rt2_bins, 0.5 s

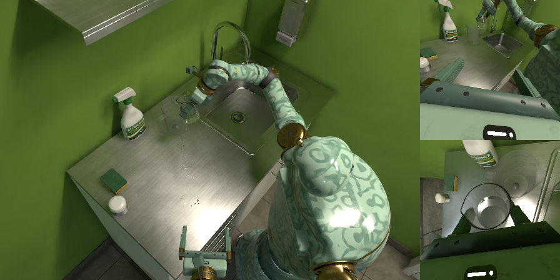R 458 -432 1125, 53 4 -85, -37 -89 -27, 72. L 421 65 1150, -11 -96 -26, -99 11 -1, 110. Camera 475 347 1999, -9 -58 -81, -100 8 5

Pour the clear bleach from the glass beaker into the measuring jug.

0 134 126 118 177 157 119 112 128 128 128 128 128 128 0
